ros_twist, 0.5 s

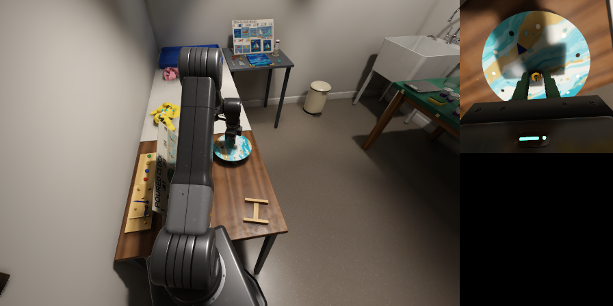R 559 -345 70, 0 0 -100, 77 -64 0, 26. Base. Camera -95 -35 775, 62 -28 -73, -41 -91 0

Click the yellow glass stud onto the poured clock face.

twist: {linear: {x: 0.000, y: 0.005, z: 0.013}, angular: {x: 0.00, y: 0.00, z: 0.00}}
gripper: {position: 0.026}
cmd_vel: {linear: {x: 0.000, y: 0.000}, angular: {z: 0.000}}
